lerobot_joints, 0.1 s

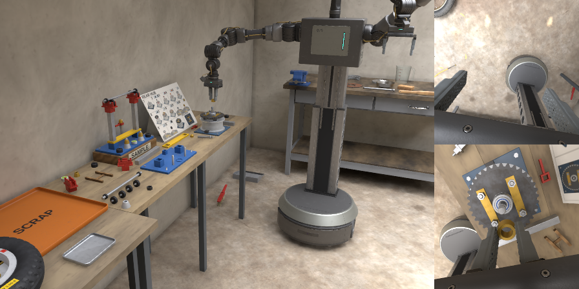R joints 74 77 -91 83 -73 -1 105, 406 -627 202, 0 0 -100, -17 -99 0, 25. L joints -27 140 38 112 -72 40 146, 447 373 540, 0 0 -100, 0 -100 0, 110. Torso joints 902. Base. Camera 2546 405 785, -85 -40 -35, -43 91 0
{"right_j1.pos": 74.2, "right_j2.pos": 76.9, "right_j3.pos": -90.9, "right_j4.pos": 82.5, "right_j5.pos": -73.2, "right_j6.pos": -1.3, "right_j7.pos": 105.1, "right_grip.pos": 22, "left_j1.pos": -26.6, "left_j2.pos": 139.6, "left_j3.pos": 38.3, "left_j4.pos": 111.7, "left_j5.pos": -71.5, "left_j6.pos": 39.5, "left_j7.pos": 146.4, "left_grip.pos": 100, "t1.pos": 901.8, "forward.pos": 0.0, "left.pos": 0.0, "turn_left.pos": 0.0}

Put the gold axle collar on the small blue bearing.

{"right_j1.pos": 74.0, "right_j2.pos": 75.6, "right_j3.pos": -91.0, "right_j4.pos": 80.7, "right_j5.pos": -72.9, "right_j6.pos": -1.2, "right_j7.pos": 104.5, "right_grip.pos": 0, "left_j1.pos": -26.5, "left_j2.pos": 139.6, "left_j3.pos": 38.3, "left_j4.pos": 111.7, "left_j5.pos": -71.6, "left_j6.pos": 39.5, "left_j7.pos": 146.4, "left_grip.pos": 100, "t1.pos": 901.8, "forward.pos": 0.1, "left.pos": 0.0, "turn_left.pos": 0.0}
